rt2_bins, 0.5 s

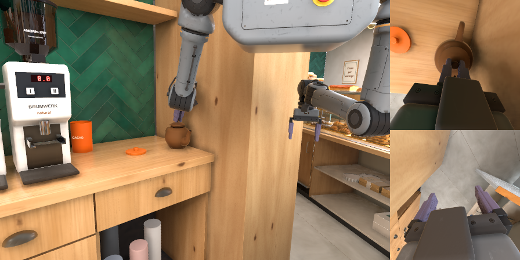R 424 -112 132, 0 0 -100, 0 -100 0, 94. L 542 514 159, 19 28 -94, 83 -56 0, 19. Base. Camera -698 37 346, 94 29 -18, 29 -96 2

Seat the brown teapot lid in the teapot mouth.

0 128 128 128 128 128 128 0 128 128 120 128 127 128 141 128 128 128
